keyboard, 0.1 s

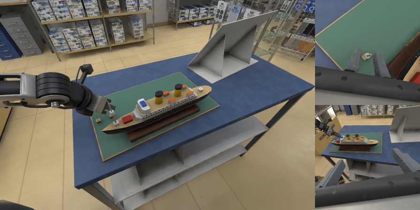R 382 115 138, -59 40 70, 74 -8 67, 110. L -180 374 353, 24 82 52, 91 0 -42, 29. Base. Head 13 46. Camera 446, 0 72 69, 100 0 0

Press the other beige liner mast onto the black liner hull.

-
